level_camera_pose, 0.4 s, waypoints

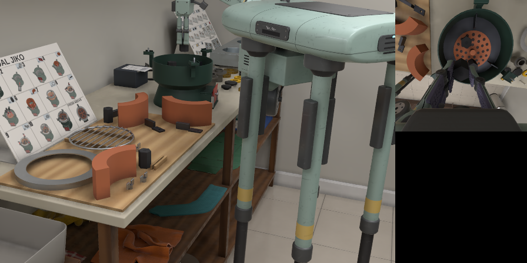R -40 342 1926, 0 100 0, 20 0 98, 30. Base. Camera 606, 1 35 94, 100 -3 0
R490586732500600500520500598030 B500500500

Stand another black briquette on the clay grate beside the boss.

R490602732500600500520500598019
